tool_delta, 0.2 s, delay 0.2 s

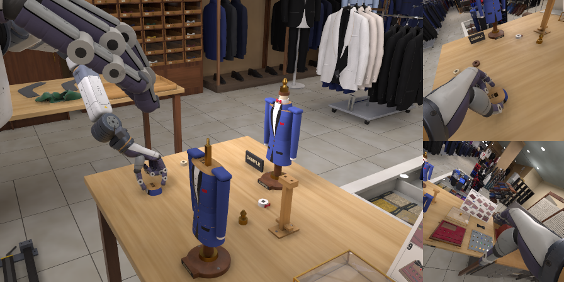R -105 92 238, 31 94 12, 88 -34 33, 96, tips 15 -12 123, 21 106 124, 4 106 125, -13 107 122, -28 104 102. L -180 585 1000, 19 91 -38, -90 0 -45, 30, tips 15 -16 124, 15 -78 125, 6 -43 74, -10 -40 66, -22 -39 59. Camera 1458, 0 40 92, 100 0 0

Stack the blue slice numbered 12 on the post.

R500500500t500500500 L497501506500500499481t501489499i501511499m500500498r500500499l500500499
